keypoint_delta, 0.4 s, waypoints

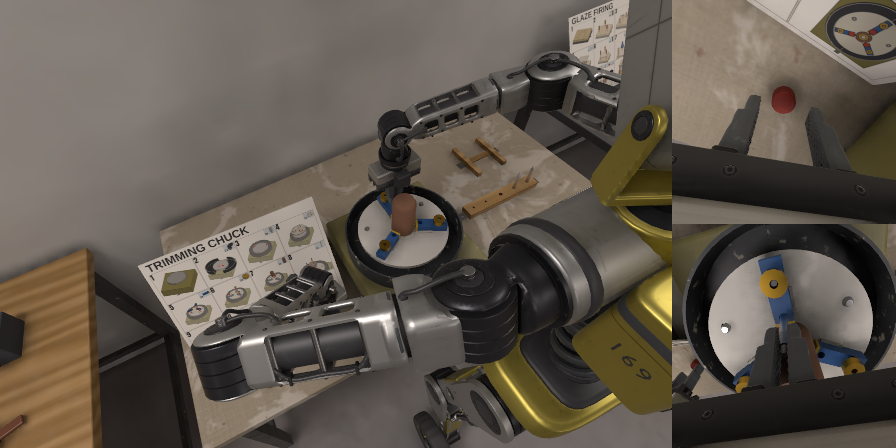R 65 678 568, 0 100 0, 90 0 43, 9. L -118 850 324, 0 100 0, 76 0 65, 46. Base. Camera 895, -10 80 59, 99 12 0

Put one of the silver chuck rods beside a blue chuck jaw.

R500510500507500503493500496 B500500500
